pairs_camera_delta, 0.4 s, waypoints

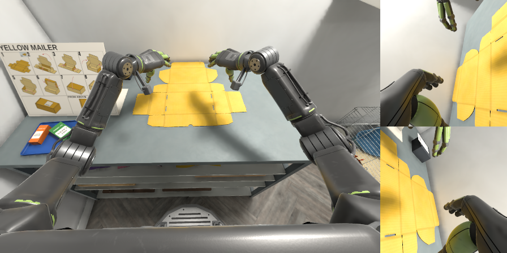R 135 -238 644, 3 7 100, -79 -61 7, 96, tips 15 -12 123, 21 106 124, 4 106 125, -13 107 122, -28 104 102. L -138 -235 637, -8 1 100, -76 64 -6, 96, tips 15 12 123, 21 -106 124, 4 -106 125, -13 -107 122, -28 -104 102. Base. Head -1 54. Camera 536, 0 -59 -81

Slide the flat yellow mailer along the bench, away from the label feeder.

R: position x=+0 y=+0 z=+0 thumb thumb_x=+0 thumb_y=+0 thumb_z=+0 | L: position x=-9 y=+6 z=+4 rotation rx=-3.8 ry=+0.3 rz=-1.8 thumb thumb_x=+0 thumb_y=+0 thumb_z=+0 index index_x=+0 index_y=+0 index_z=+0 middle middle_x=+0 middle_y=+0 middle_z=+0 ring ring_x=+0 ring_y=+0 ring_z=+0 | base forward=+0 left=+0 turn_left=+0.0
